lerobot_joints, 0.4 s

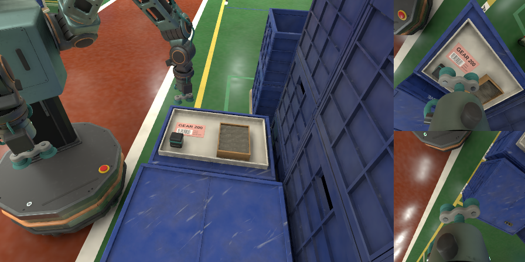R joints 131 -1 64 85 66 -43 -4, 511 12 760, 0 0 -100, 0 100 0, 40. L joints 135 6 -52 126 -32 -16 -49, 348 483 612, 1 0 -100, 25 97 0, 40. Torso joints 341. Camera 950 86 1137, -58 44 -69, 59 81 3
{"right_j1.pos": 130.6, "right_j2.pos": -1.2, "right_j3.pos": 63.7, "right_j4.pos": 85.3, "right_j5.pos": 66.5, "right_j6.pos": -42.7, "right_j7.pos": -4.2, "right_grip.pos": 100, "left_j1.pos": 135.3, "left_j2.pos": 6.0, "left_j3.pos": -51.9, "left_j4.pos": 126.4, "left_j5.pos": -32.3, "left_j6.pos": -15.5, "left_j7.pos": -49.1, "left_grip.pos": 100, "t1.pos": 340.8}

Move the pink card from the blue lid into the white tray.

{"right_j1.pos": 130.6, "right_j2.pos": -1.1, "right_j3.pos": 63.7, "right_j4.pos": 85.4, "right_j5.pos": 66.5, "right_j6.pos": -42.6, "right_j7.pos": -4.1, "right_grip.pos": 100, "left_j1.pos": 139.2, "left_j2.pos": 3.2, "left_j3.pos": -54.0, "left_j4.pos": 130.6, "left_j5.pos": -32.3, "left_j6.pos": -17.4, "left_j7.pos": -50.8, "left_grip.pos": 100, "t1.pos": 340.8}
